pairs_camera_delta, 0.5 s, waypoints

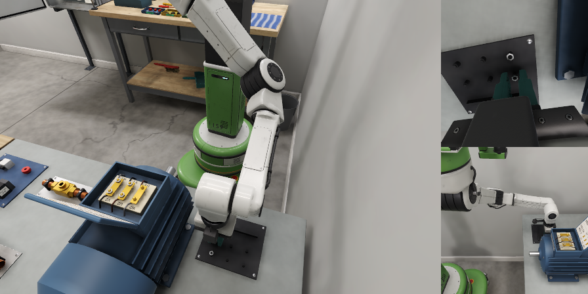R -13 253 639, -1 70 71, -95 -22 21, 18. Base. Camera 664, 0 -70 -71

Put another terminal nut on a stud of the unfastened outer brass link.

position x=-1 y=+2 z=+3 rotation rx=-0.1 ry=+0.2 rz=+0.1 grip=-18 | base forward=+0 left=+0 turn_left=+0.0
